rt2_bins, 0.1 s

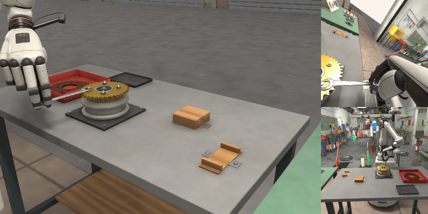R 373 35 97, -2 -10 -99, -47 -88 10, 8, tips 20 54 175, 34 80 178, 9 86 179, -15 61 80, -31 60 72. Base. Camera 18 -751 409, 66 64 -39, 69 -73 -1

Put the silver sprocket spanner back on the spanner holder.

0 126 127 128 128 128 128 255 128 128 128 128 128 128 128 128 128 128 128 128 128 128 128 128 128 128
